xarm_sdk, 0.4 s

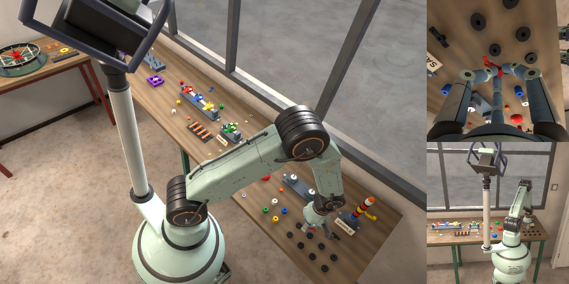R 366 -265 48, 1 -1 -100, -50 86 -1, 12, tips 0 -8 145, 16 8 146, -14 7 146. Base. Camera -180 -307 1021, 42 49 -76, 76 -65 0
arm.set_servo_cartesian([365.8, -265.0, 47.8, -179.5, 0.0, -149.8])
arm.set_gripper_position(70)
arm.move_thumb(0.0, -8.2, 144.8)
arm.move_index(15.6, 7.7, 146.2)
arm.move_middle(-14.4, 7.0, 145.7)
base.move(0.0, 0.0, 0.0)

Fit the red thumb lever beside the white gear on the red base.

arm.set_servo_cartesian([364.8, -254.1, 52.6, -179.5, 0.0, -152.1])
arm.set_gripper_position(0)
arm.move_thumb(0.0, -6.8, 143.7)
arm.move_index(8.7, 5.4, 143.7)
arm.move_middle(-8.2, 4.9, 143.0)
base.move(0.0, 0.2, 0.0)
